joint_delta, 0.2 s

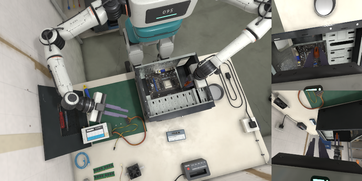R joints 80 77 -80 87 140 -61 -70, 531 -305 1019, 36 77 -53, -91 42 0, 16. L joints 116 21 -133 104 -70 52 157, 433 106 857, 0 -5 -100, 100 0 0, 20. Torso joints 346. Base. Camera 609 -260 1802, -22 5 -97, 25 97 -1

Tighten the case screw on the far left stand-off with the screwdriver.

L496499498499497497501480 B500500500
